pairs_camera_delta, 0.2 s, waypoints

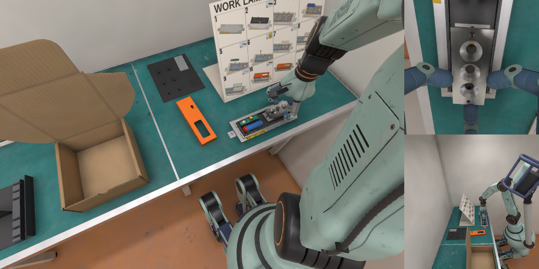R 272 -91 616, 0 46 89, 4 -89 46, 39, tips 0 -31 132, 23 13 132, -23 12 132. Base. Head -25 63. Camera 547, 0 -45 -89

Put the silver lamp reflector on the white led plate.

position x=-1 y=+2 z=+3 rotation rx=-0.8 ry=+0.3 rz=-0.4 grip=-14 thumb thumb_x=+0 thumb_y=+3 thumb_z=-1 index index_x=-2 index_y=-2 index_z=-1 middle middle_x=+1 middle_y=-1 middle_z=-1 | base forward=+0 left=+0 turn_left=+0.0
